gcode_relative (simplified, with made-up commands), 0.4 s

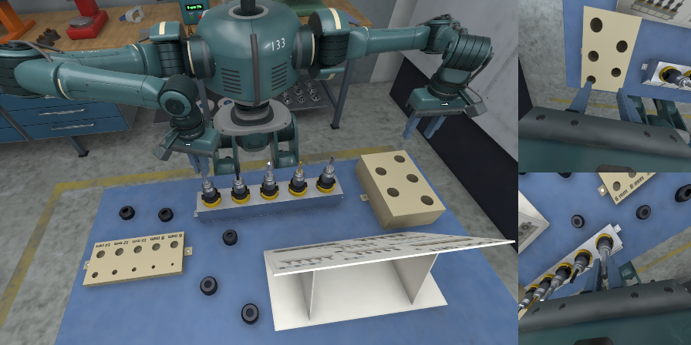R 325 -164 211, 0 0 -100, -38 -92 0, 11. L 316 397 237, 0 0 -100, -8 -100 0, 46. Base. Camera 760 -64 690, -64 6 -77, 13 99 -3

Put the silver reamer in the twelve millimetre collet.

T1 G91 G1 X0.2 Y-0.1 Z-9.8 A0.0 B0.0 C0.0 S0.0
